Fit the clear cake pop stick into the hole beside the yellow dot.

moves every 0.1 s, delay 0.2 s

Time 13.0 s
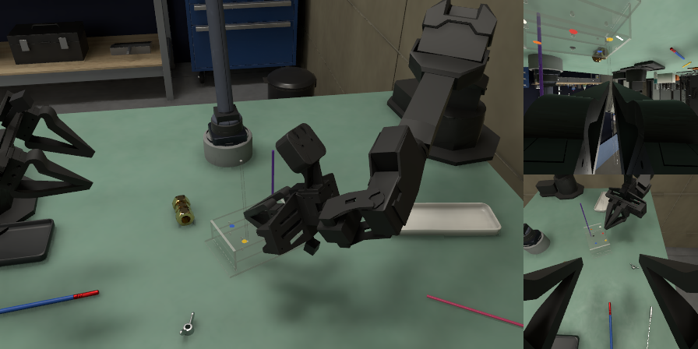C536 R450583366578559520520506402066 L495614382427542553439493421003

hold
L505525502
L504514504503500493500
L503503505504500493500
L502493506
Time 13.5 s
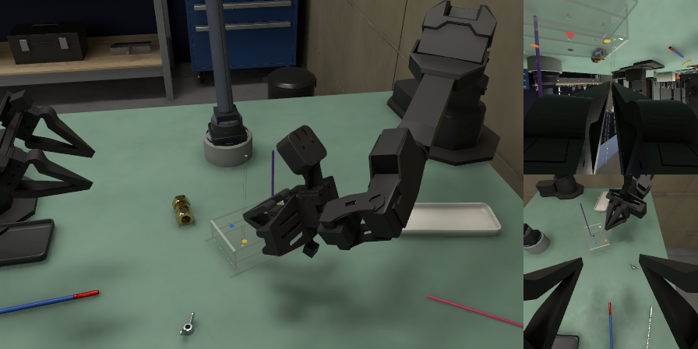C536 R450583366578559520520506402066 L495614381426542553439492421003

L501485507502501495500
L500478506
L499475505
L497470503
L497470501496501503500
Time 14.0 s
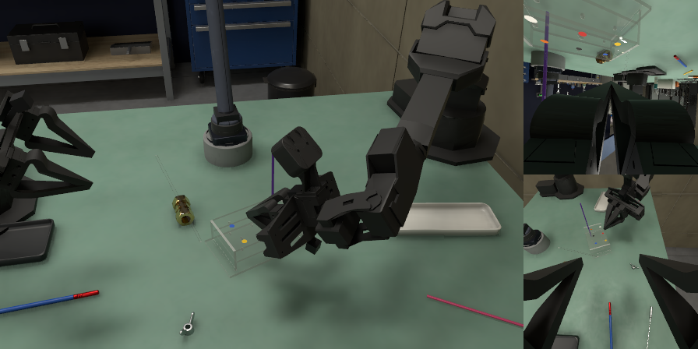C536 R450583366578559520520506402066 L496615384430544556438502421000

hold
hold
hold
L499486499498500502500
hold
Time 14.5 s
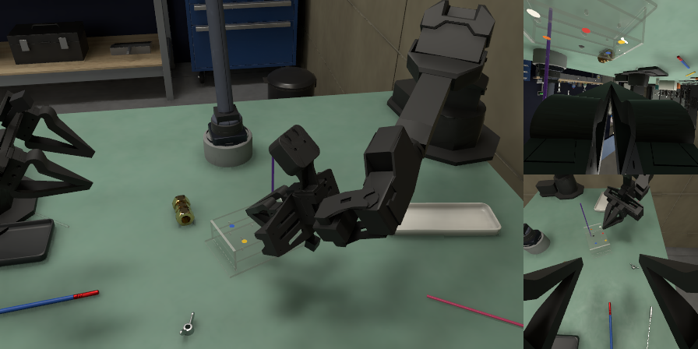C536 R450583366578559520520506402066 L496614384430544557438503422000

hold
hold
hold
hold
hold
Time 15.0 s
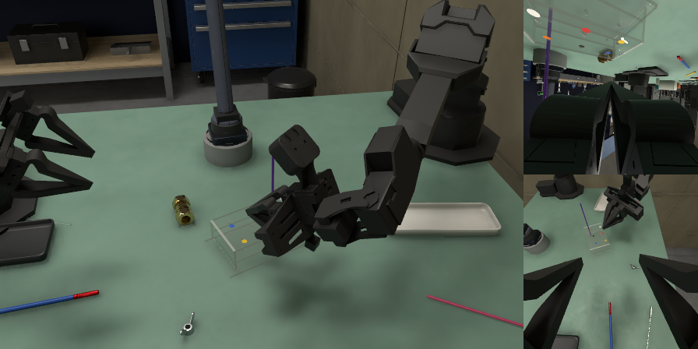C536 R450583366578559520520506402066 L496614384430544557438503422000

hold
R497497507495497500464 L500486499498500502540
R493500514491494501500 L502485498498499502540
R488506523482485503500 L505483497498498502540
R484509528473477504500 L510480495498497502538
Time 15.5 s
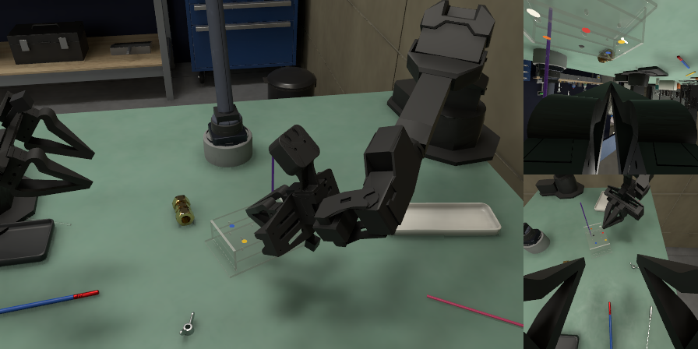C536 R449584367577560520523504403052 L496614384430544557438503422009

R481513530465467506500 L515475493497496502500
R480516531460461507500 L519468492496496503500
R480518531459455508500 L523463492495495503500
R480518530460452508500 L527461493495494503500
R481519528462449508500 L531461494495494503500
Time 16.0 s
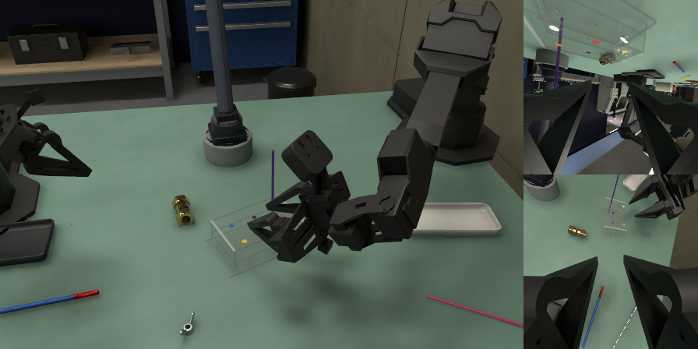C536 R442592377562576522562471427030 L501614383429543555441506419047

R482519526464448508500 L534462496495493503500
R483519524467446507500 L537463498495493503500
R483519523469444508500 L539464500494492503500
R483521523472443508500 L540464502494492503500
R483523523475442510500 L540465503494492503500
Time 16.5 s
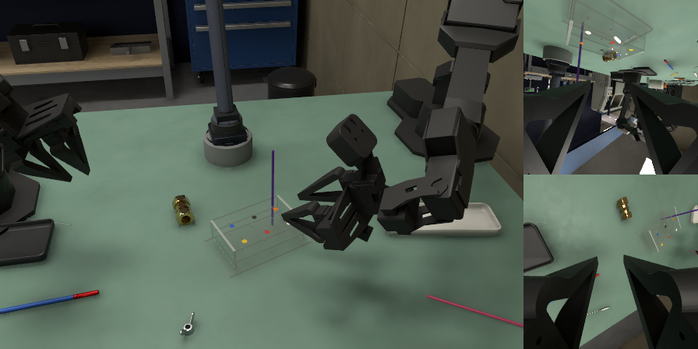C536 R435602387536591519593463504030 L514608382424543549448505415047

R483525522478441511500 L539467505495492503500
R482528522481440512500 L537470506495492502500
R482532523485440515500 L533472506495492502500
R482537524489442518500 L530474505495493502500
R481541523493451520500 L526476505496494501500
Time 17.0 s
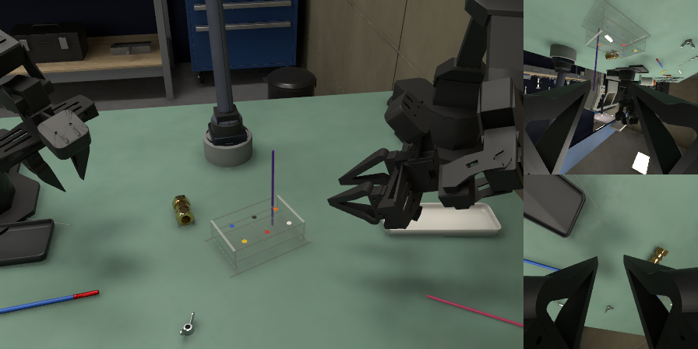C536 R428612396509599509561487578030 L528603384419543540457504410047

R481542520497463519500 L522479505496495501500
R484538515499477514500 L517480505496496501500
R489531511 L513482504496497501500
R493523506
R496516503
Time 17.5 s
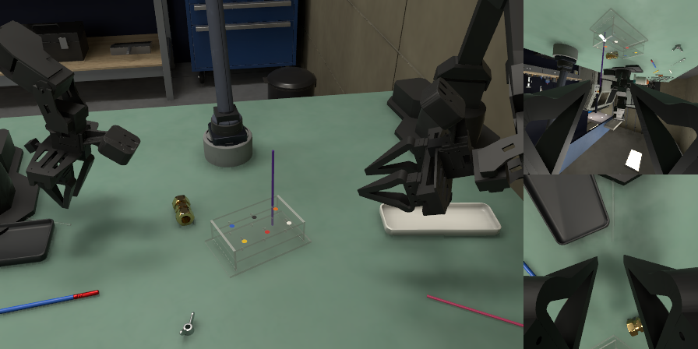C536 R421627403484599503519500598030 L536601385417543535463504407047

R498510501 L502484501
R499506500
hold
hold
hold
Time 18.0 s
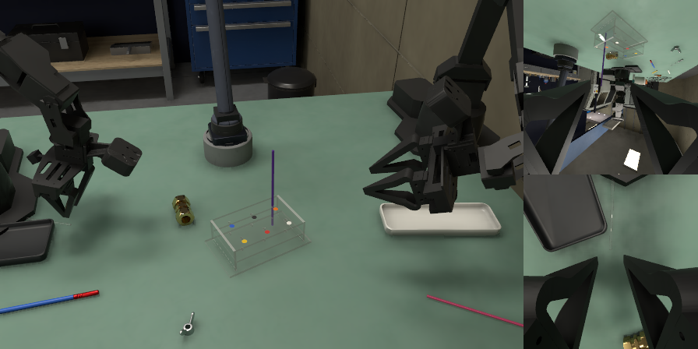C536 R420631404484599502518501598030 L537601385417543535464505407047

R496503500499504498487
R492506500499508497500
R490510500499509497500
R491513499499508497500
R495514499
R498513499500503498500 L501484501
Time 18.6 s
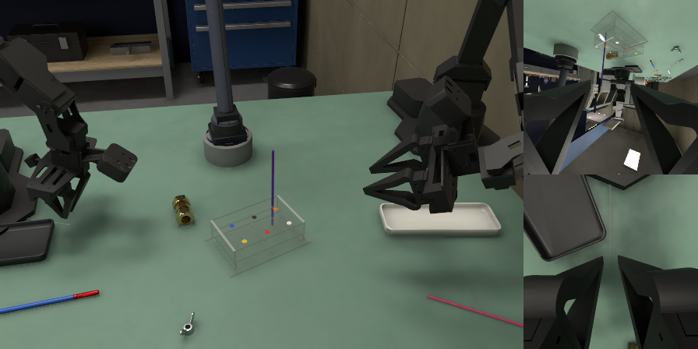C536 R417634404484599503524501597017 L537601385417543535464505407047

R499513500
R499512500
R500509500
hold
R500504500
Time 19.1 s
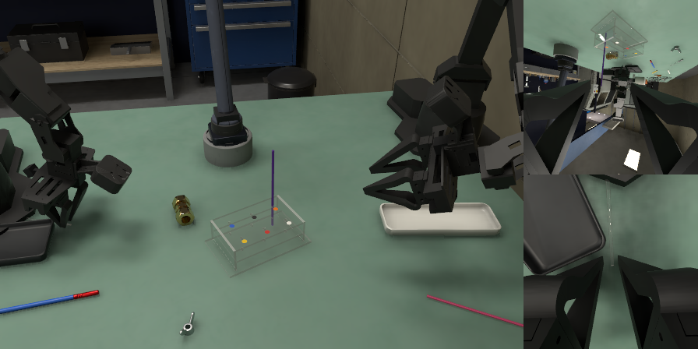C536 R416639404486599503527501596017 L537601385417543535464505407047

hold
R500504500500501500483
hold
hold
R502498500500500499507 L499492499498500501500
hold
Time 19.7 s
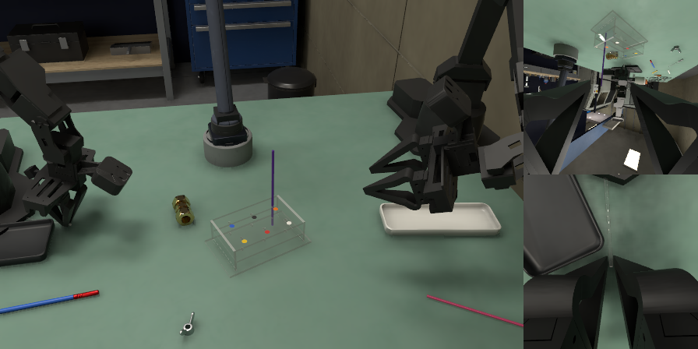C536 R417639404486599504526500596003 L537601385417543535464505407047

hold
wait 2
R501498495498500499488
hold
hold
R502497498
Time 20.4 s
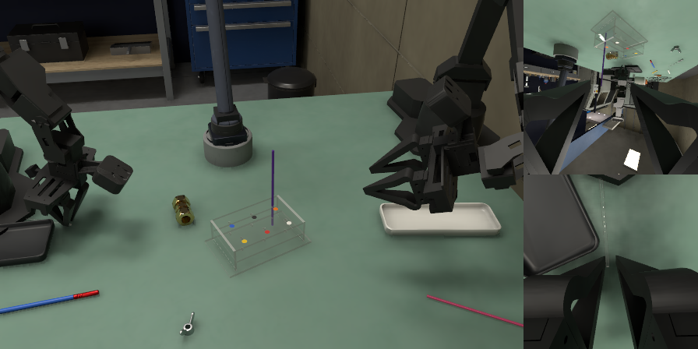C536 R417639405486599504527500596004 L537601385417543535464505407047

R502497499500501499500
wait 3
R506497499
R510497498500500499500
R518497497
R525497496
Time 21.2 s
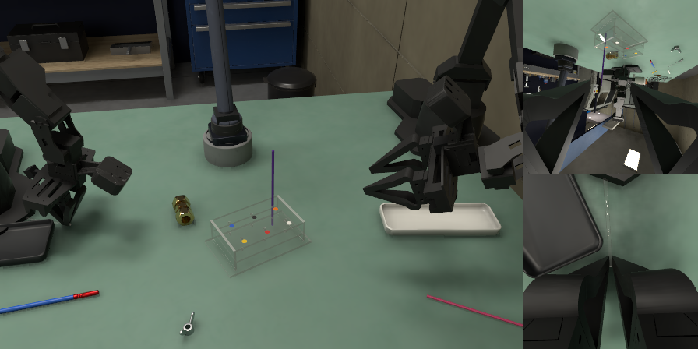C536 R417639404486599504527500596003 L537601385417543535464505407047

R532497495
R537497495
R539497494
R540497494
R540495494
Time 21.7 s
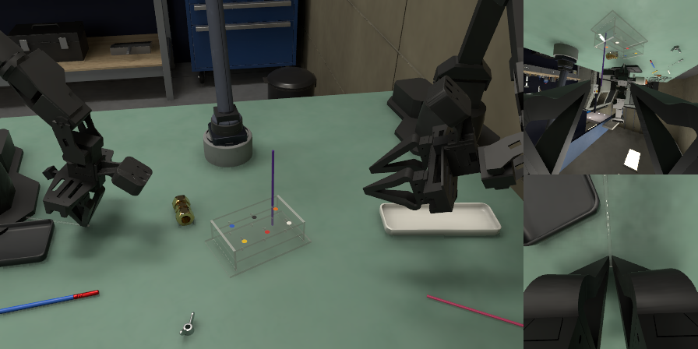C536 R428638402486599504527500596003 L537601385417543535464505407047

R540492494
R538486494
R534480494
R528474496500500498500
R521471498499500497500
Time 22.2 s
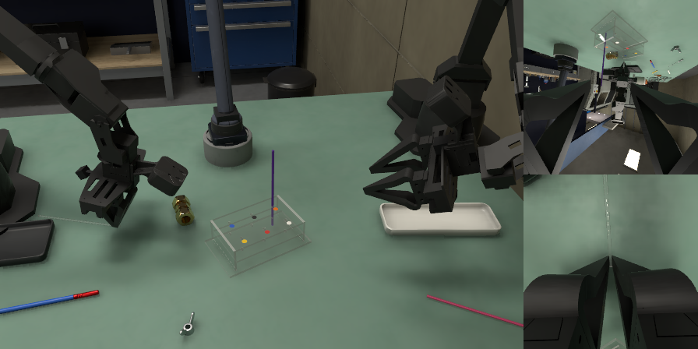C536 R441635400486599504527500596003 L537601385417543535464505407047

R515476499
R510482500
R507486499499500496500
hold
hold
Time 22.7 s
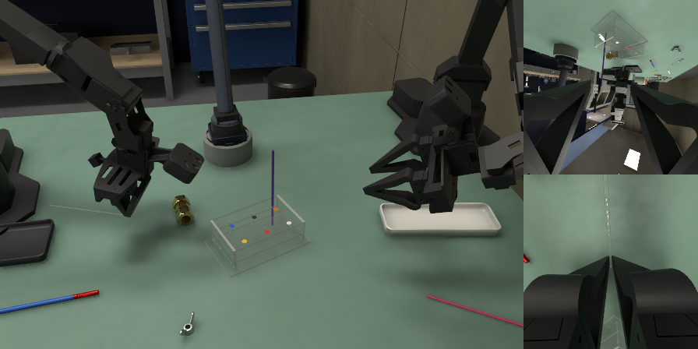C536 R446630399486599504527500596003 L537601385417543535464505407047

R505488498499494495500
R504487498498486493500
R504486497497474492500
R504486498497464491500
R504488498496454491500
R504489498496446492500
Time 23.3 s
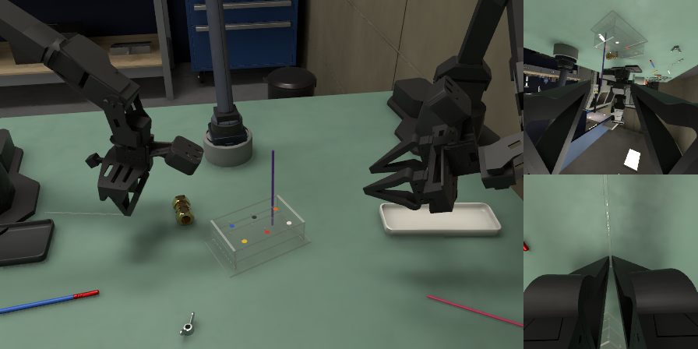C536 R446629399489599500504500600003 L537601385417543535464505407047

R504490498495442493500
R504492499495440494500
R504493499494440495500
R505494499493439497500
R505496499493439498500
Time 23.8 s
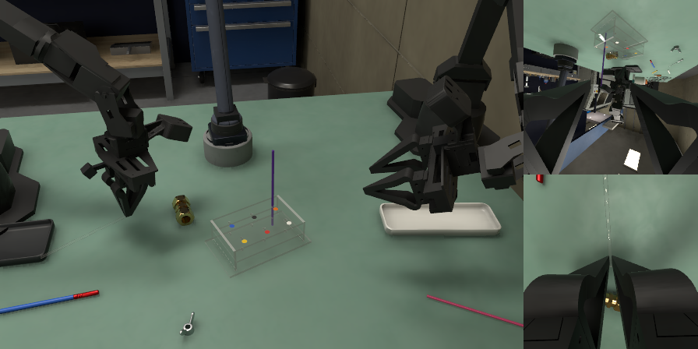C536 R446628398498600491433505574003 L537601385417543535464505407047

R504498498493440500500
R503503499493445502500
R502507499494452503500
R502509500496463504500
R501511500497473504500
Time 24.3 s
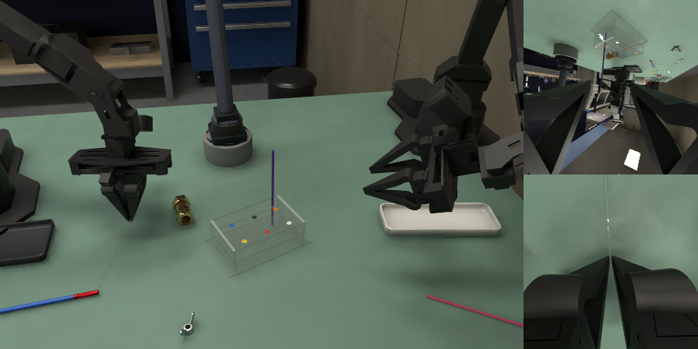C536 R447631398504599484400504503003 L537601385417543535464505407047

R501510500498483504500
R501507500
hold
hold
hold
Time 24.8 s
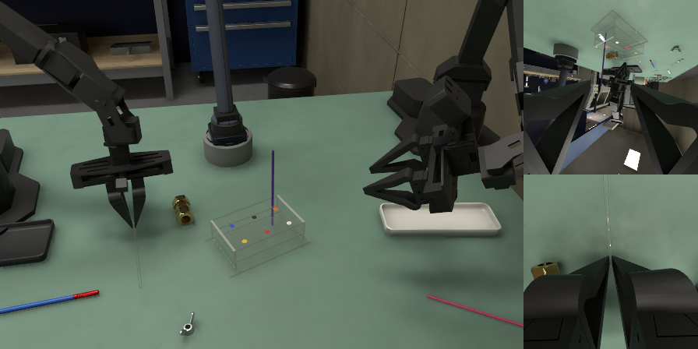C536 R447634397503598483402499479003 L537601385417543535463505407047

hold
R501504500501499500500
R500508500502500500500
R500512500503500500500
R500513500503501500500
R500512499
R500510499
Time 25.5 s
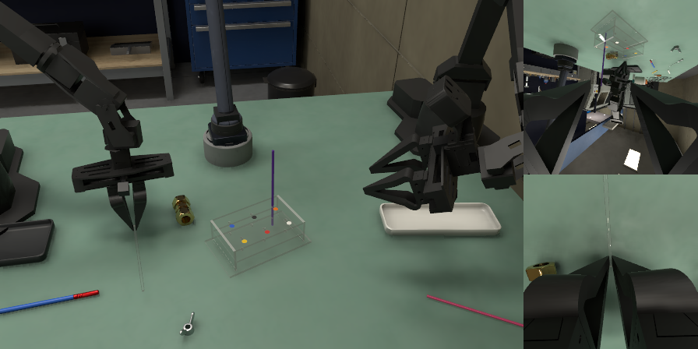C536 R447636398503599485402499478003 L537601385417543535463505407047

R500506499500500500500
hold
hold
R500501499
R500501499500500500517
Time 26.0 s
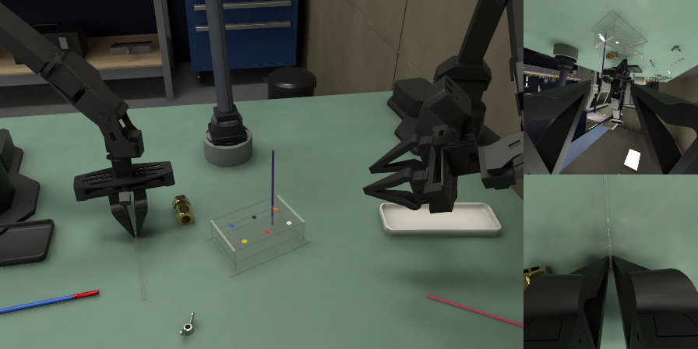C536 R447639398503599486402499479003 L537601385417543535463505407047

hold
hold
hold
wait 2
R507488498499500495520
R509476495497500493500
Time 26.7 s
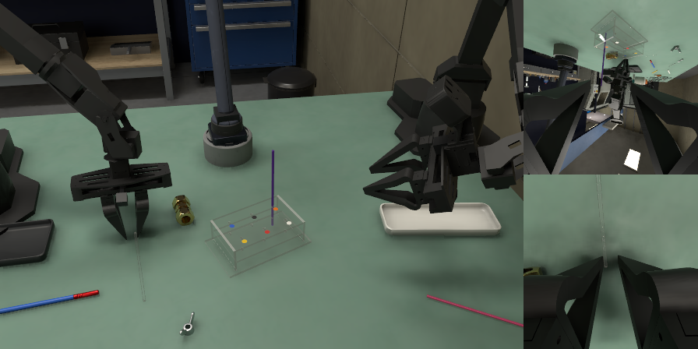C536 R445639397501599486402497479017 L537601385417543535463505407047

R513464489493499489500
R517456481487498486500
R520462469480497487500
R521474459476497491500
R521487456477498494500
